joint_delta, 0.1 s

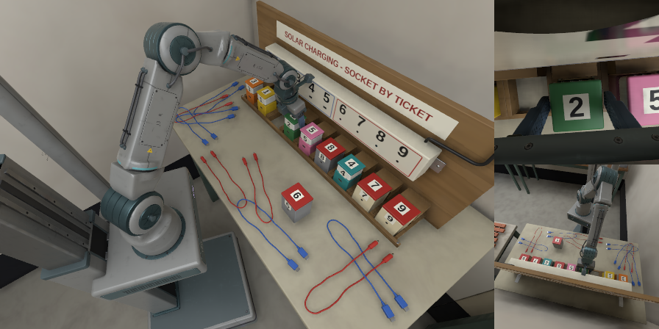R joints -45 41 -22 93 20 35 -3, 597 288 97, 25 8 -97, 31 -95 0, 74. Torso joints 495. Base. Camera 314 -368 784, 7 60 -80, 96 -25 -10

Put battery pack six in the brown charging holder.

R497491497503497506503500 B500500500
